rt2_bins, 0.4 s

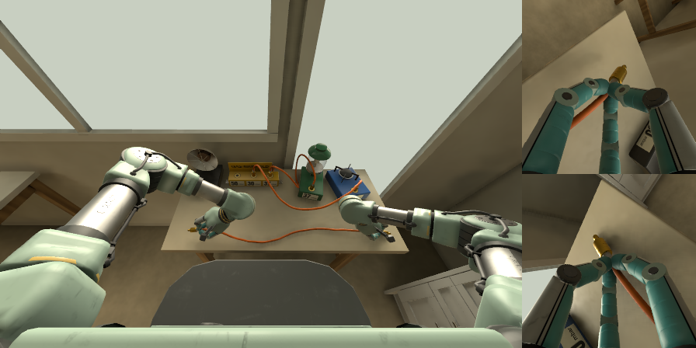R 402 -472 849, 0 -71 -70, 0 70 -71, 1, tips 0 -4 147, 9 6 148, -9 6 147. L 393 226 888, 0 71 -71, -1 71 71, 1, tips 0 6 145, 9 -3 147, -10 -3 147. Base. Head 0 48. Camera 105 -1 1524, 67 0 -75, 0 -100 0

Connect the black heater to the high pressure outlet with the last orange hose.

0 128 128 128 128 128 128 214 128 101 136 154 143 141 102 143 140 128 128 128 128 128 128 241 128 128 128 128 128 128 128 128 128 128 128 128 128 128
